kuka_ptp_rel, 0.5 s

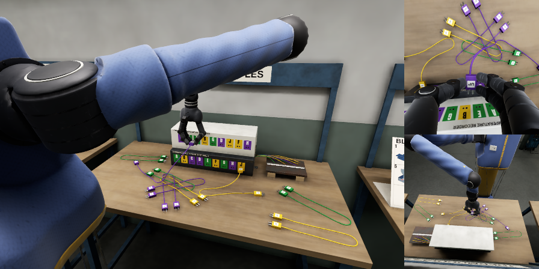R joints 106 42 -111 111 -73 5 76, 730 -217 220, 5 3 -100, 14 99 4, 19, tips 0 -22 176, 15 19 178, -15 20 177. Torso joints 815. Base. Camera -222 -562 667, 88 27 -38, 29 -96 -2

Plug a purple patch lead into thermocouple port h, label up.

PTP_REL {A1 -2.00, A2 9.56, A3 -3.83, A4 -3.05, A5 2.67, A6 -2.65, A7 -17.13}
GRIP(4.1)
